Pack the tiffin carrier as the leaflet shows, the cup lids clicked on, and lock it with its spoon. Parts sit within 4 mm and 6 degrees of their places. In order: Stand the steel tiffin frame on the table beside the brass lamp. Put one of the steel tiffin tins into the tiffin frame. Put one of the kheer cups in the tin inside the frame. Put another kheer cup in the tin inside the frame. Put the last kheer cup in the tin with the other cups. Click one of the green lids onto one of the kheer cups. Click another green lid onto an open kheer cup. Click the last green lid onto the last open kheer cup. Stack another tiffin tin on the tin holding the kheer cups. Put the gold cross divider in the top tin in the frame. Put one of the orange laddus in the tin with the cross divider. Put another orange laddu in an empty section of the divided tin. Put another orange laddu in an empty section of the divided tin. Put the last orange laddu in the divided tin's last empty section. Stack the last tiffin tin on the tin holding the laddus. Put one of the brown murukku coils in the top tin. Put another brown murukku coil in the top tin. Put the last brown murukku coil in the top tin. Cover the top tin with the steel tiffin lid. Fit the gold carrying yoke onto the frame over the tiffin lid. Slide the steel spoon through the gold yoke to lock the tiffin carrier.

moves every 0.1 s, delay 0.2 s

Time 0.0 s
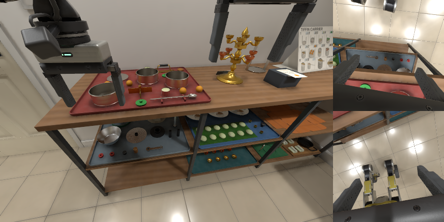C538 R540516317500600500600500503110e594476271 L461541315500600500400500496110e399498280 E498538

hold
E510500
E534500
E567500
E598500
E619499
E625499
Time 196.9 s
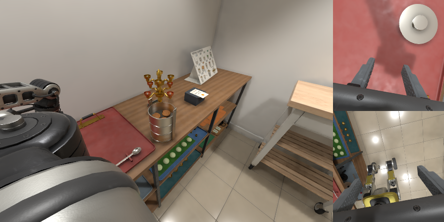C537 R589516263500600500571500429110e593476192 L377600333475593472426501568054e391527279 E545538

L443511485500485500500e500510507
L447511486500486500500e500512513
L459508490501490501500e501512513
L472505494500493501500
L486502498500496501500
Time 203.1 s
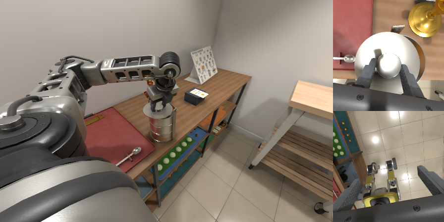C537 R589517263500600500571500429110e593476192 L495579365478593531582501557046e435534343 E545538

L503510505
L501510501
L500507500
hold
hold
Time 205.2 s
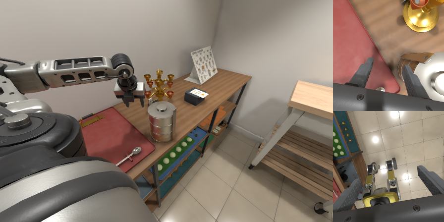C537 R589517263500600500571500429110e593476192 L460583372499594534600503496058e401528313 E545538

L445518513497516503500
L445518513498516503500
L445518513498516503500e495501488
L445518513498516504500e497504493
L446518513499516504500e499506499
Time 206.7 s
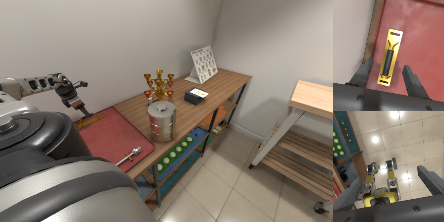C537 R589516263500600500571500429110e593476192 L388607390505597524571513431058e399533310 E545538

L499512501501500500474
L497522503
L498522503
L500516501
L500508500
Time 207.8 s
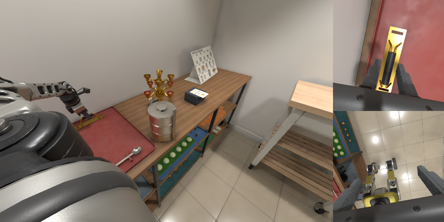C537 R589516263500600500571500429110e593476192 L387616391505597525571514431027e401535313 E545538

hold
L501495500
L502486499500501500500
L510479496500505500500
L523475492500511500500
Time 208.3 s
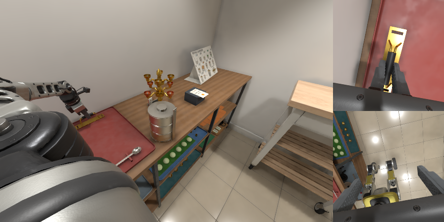C537 R589516263500600500571500429110e593476192 L387614391505597525571514431014e401534312 E545538

L536474487500516500500e489493479
L546473484500520499500e489495478
L552472482500523499500
L554472481500524500500
L554473481500524500500
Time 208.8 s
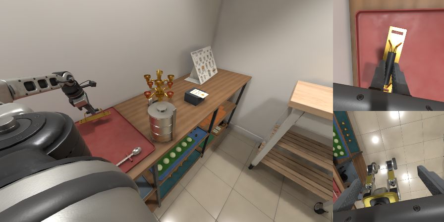C537 R589517263500600500571500429110e593476192 L408600384512597522545514412014e395531301 E545538

L553473481499524499500e499497496
L553473481499524499500e500501500
L553473481499524499500e502502506
L554472481500524499500e505500512
L554473481500524499500e506501515
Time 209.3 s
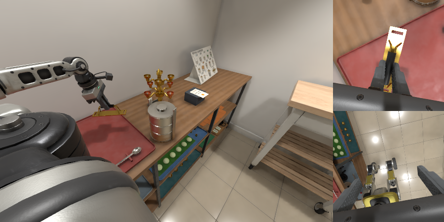C537 R589517263500600500571500429110e593476192 L437585373520597514502514401014e395529300 E545538

L553473480499524500500e509502521
L552472481499524500500e512502526
L553474482500523499500e516503530
L554476483500521499500
L555481487500517500500
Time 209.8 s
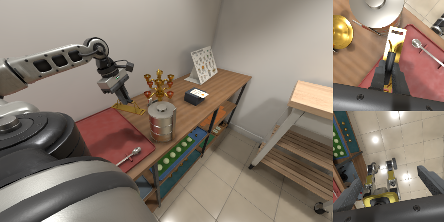C537 R589517263500600500571500429110e593476192 L466569363525597504458514410014e400529312 E545538

L556489494500511500500
L549497498500506499500
L536500500
L521500501
L508500501500500500500
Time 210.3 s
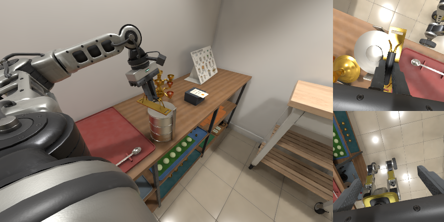C537 R589517263500600500571500429110e593476192 L493564359525597499442514420014e415530330 E545538

hold
hold
L500500500
hold
L502500507
L505501519500500499500
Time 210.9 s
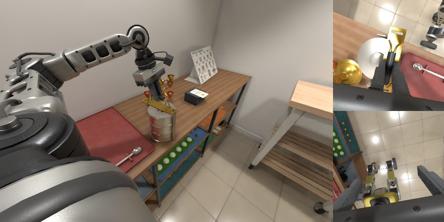C537 R589517263500600500571500429110e593476192 L495564359525597499442514420014e417531332 E545538

L507502523
L506503519
L503504511
L501504504
L500506501
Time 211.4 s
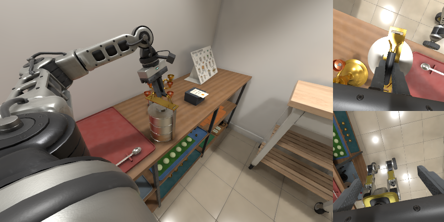C537 R589517263500600500571500429110e593476192 L498566368526597499442514420014e422531335 E545538

L500509500
L500511500
L500512499
L500510499
hold
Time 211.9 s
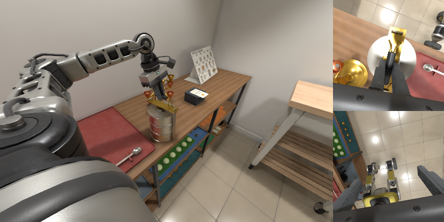C537 R589517263500600500571500429110e593476192 L498571368526597499442515420014e421532335 E545538

hold
hold
L500501500500500500516
hold
hold
hold
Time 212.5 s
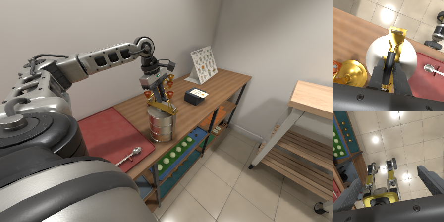C537 R589517263500600500571500429110e593476192 L498572368526597499442515420030e421532335 E545538

L500494500
L499485499500499500500
L495480493500493500500
L486483482500483500500
L478493473499473501500
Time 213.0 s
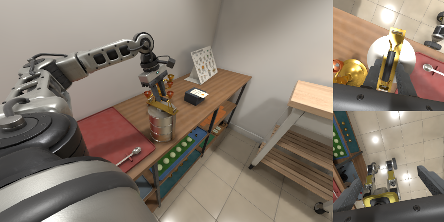C537 R589517263500600500571500429110e593476192 L497567367526597500446515417030e420531334 E545538

L473506468499466502500
L471523469498463504500
L472540473496463506500e479498477
L474550476494464507500e485499483
L475553478493465506500e492496488
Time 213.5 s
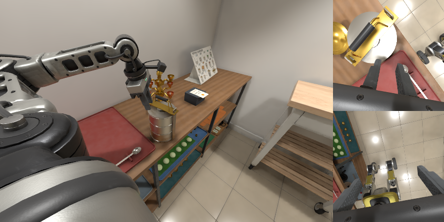C537 R589517263500600500571500429110e593476192 L482575352516598512504511401030e407529321 E545538

L476553478492466505500e495497492
L478551479492467505500
L481544482493471504500
L486532486495478502500
L492519491497487501500
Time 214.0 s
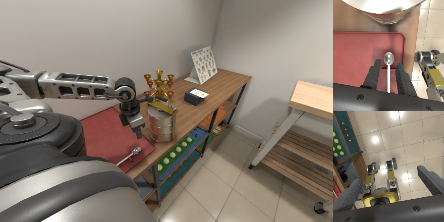C537 R589517263500600500571500429110e593476192 L470603340501600502561502421030e404528317 E545538

hold
L499501500
L500500500500500500500
L500500500
hold
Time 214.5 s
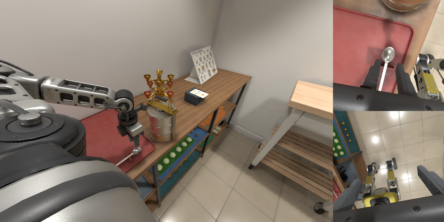C537 R589517263500600500571500429110e593476192 L468608338500600500570500429030e404527317 E545538

L500506500500500500514
L500518500
L501528501500500499500
L501532501
L500528500
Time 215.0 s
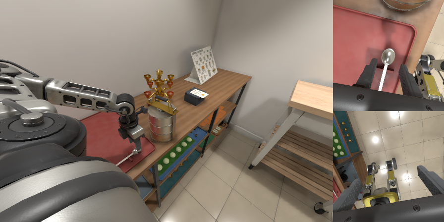C537 R589517263500600500571500429110e593476192 L468615338500600500570500429044e406528320 E545538

L500520499
L500512500
L500505500
hold
hold
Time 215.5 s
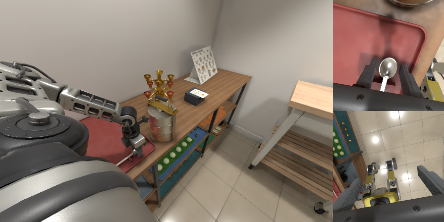C537 R589517263500600500571500429110e593476192 L468625338500600500570499429044e409531324 E545538

hold
L500499500500501500476
hold
L500500500500500500500
hold
L500495501
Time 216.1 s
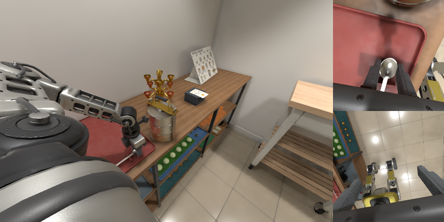C537 R589517263500600500571500429110e593476192 L468625338501600500570499428029e409530324 E545538

L499486502500499500500
L496480509500494500500
L491477521500485500500
L485476534500477500500
L480476544500471500500e494501492
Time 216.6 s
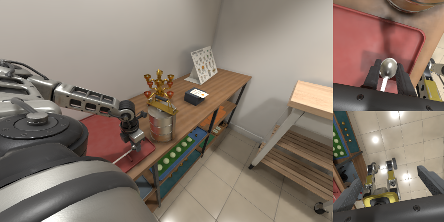C537 R589517263500600500571500429110e593476192 L466617343501600500577499437029e406528320 E545538

L479476549500468500500
L478476550500467500500
L478476550500467501500
L478475550500467501500
L478475550501467501500
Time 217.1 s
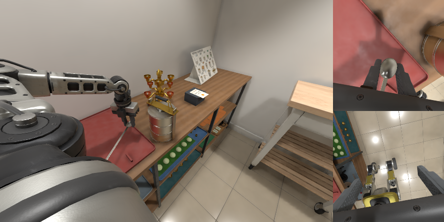C537 R589517263500600500571500429110e593476192 L454604369501600500600499492029e405529319 E545538

L478476550501467501500
L478476550500467500500
L478475551500467500500
L479476549501469501500
L482479544501471501500
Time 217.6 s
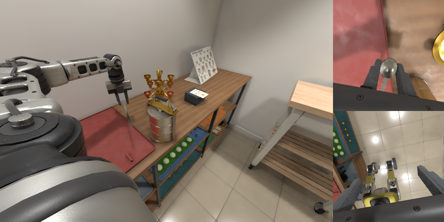C537 R589517263500600500571500429110e593476192 L442590397501600499585499553029e415532330 E545538

L489484532501477501500
L497489518500484502500
L501493509500491502500
hold
hold
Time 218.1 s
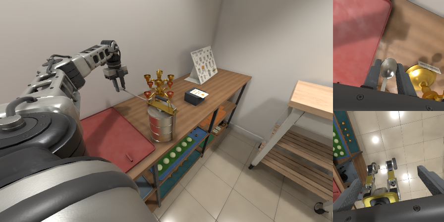C537 R589517263500600500571500429110e593476192 L438582411500600500559500581029e429533340 E545538

hold
L500500500
hold
L501500499
L502501497500499500500
L503501497
L503501497
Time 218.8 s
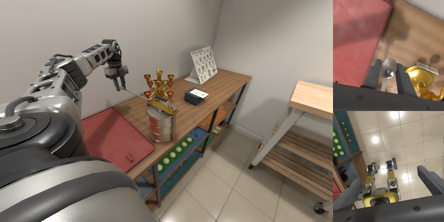C537 R589517263500600500571500429110e593476192 L438582411500600500558500581029e429533340 E545538

L504501497
L504502497
L504501497
L504501497
L505500496
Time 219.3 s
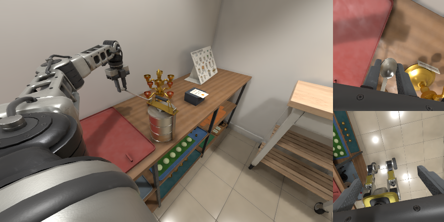C537 R589517263500600500571500429110e593476192 L440582409500600500558500582029e427533339 E545538

L506500495
L505500496
hold
L501500500
hold
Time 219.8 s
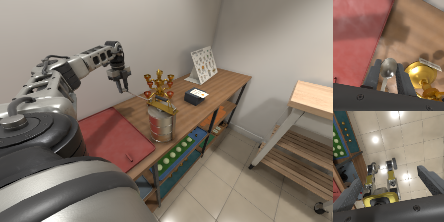C537 R589517263500600500571500429110e593476192 L443583407500600500558500582029e425533338 E545538

hold
L510499493
L521500486
L527500481
L529500479500499500500
L530500479
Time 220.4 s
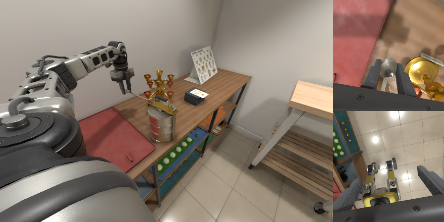C537 R589517263500600500571500429110e593476192 L450582402500600500558500582029e423533336 E545538

L530500479500500500500
L529500480
L526500482
L519500486
L513500490
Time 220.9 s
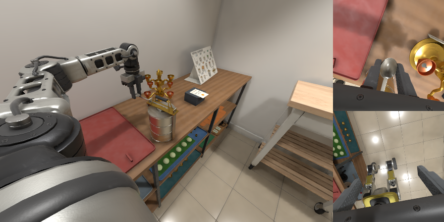C537 R589517263500600500571500429110e593476192 L466582391500600501557500582029e421533335 E545538

L511500492
L511500493
L511500493
L510500493
L506500495
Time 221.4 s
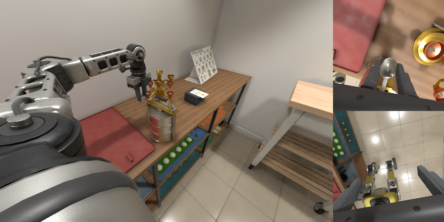C537 R589517263500600500571500429110e593476192 L473582386500600500557500582029e422533335 E545538

hold
L500500500
hold
L500500500500500500531
hold
hold
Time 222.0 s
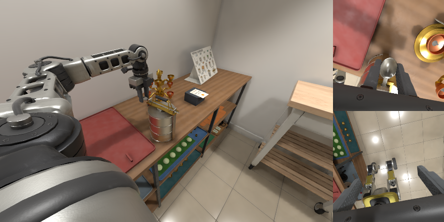C537 R589517263500600500571500429110e593476192 L474582385500600500557500582030e422533335 E545538

hold
L500498500
L500488500
L500476500
L498467498
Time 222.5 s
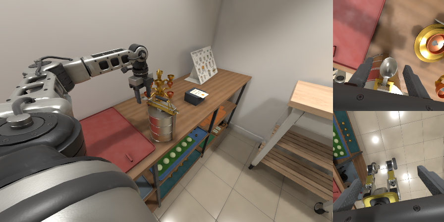C537 R589517263500600500571500429110e593476192 L474580385500600500557500582060e422533336 E545538

L495464495
L487468487
L478476479
L471484471
L468490468
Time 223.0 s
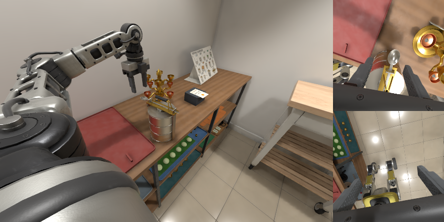C537 R589517263500600500571500429110e593476192 L467562378500600501557499582060e418531333 E545538

L473495473
L482497482
L492499491
L498500497
hold
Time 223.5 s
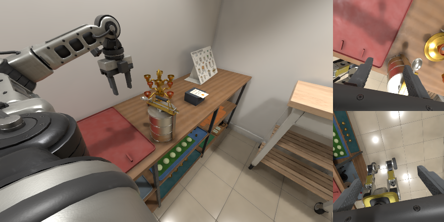C537 R589517263500600500571500429110e593476192 L457560367500600501557500582060e407529321 E545538

hold
hold
hold
hold
hold
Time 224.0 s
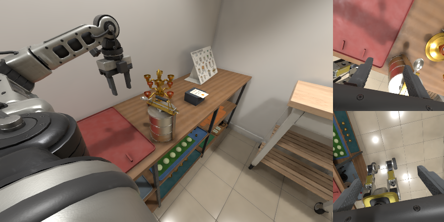C537 R589517263500600500571500429110e593476192 L457560367500600500557500582060e407529321 E545538

hold
hold
hold
hold
hold
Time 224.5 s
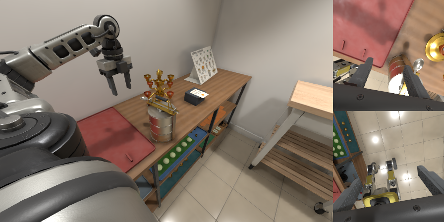C537 R589517263500600500571500429110e593476192 L457560367500600500557500582060e407529321 E545538

done
